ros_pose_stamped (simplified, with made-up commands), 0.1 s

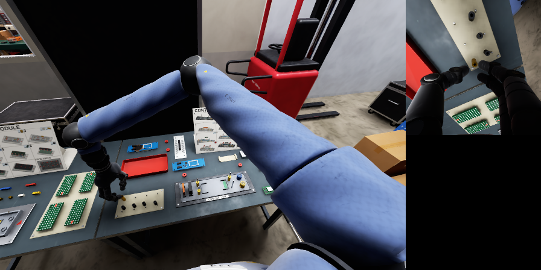R 551 312 89, -6 2 -100, -86 51 6, 18, tips 0 -21 176, 15 20 178, -15 20 178. Base. Head -12 43. Camera 139 -16 779, 71 -15 -68, -20 -98 0
pose: {position: {x: 0.5514, y: 0.3122, z: 0.0887}, orientation: {x: 0.494, y: -0.869, z: -0.025, w: 0.020}}
gripper: {position: 0.0183}
thumb: {thumb_x: 0.0000, thumb_y: -0.0211, thumb_z: 0.1763}
index: {index_x: 0.0152, index_y: 0.0197, index_z: 0.1775}
middle: {middle_x: -0.0152, middle_y: 0.0198, middle_z: 0.1778}
base: {forward: 0.0000, left: 0.0000, turn_left: 0.000}
head: {pan: -0.202, tilt: 0.749}

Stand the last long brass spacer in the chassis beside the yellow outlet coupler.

pose: {position: {x: 0.5511, y: 0.3117, z: 0.0866}, orientation: {x: 0.495, y: -0.868, z: -0.026, w: 0.017}}
gripper: {position: 0.0184}
thumb: {thumb_x: 0.0000, thumb_y: -0.0212, thumb_z: 0.1763}
index: {index_x: 0.0152, index_y: 0.0198, index_z: 0.1775}
middle: {middle_x: -0.0152, middle_y: 0.0199, middle_z: 0.1778}
base: {forward: 0.0000, left: 0.0001, turn_left: 0.000}
head: {pan: -0.204, tilt: 0.750}
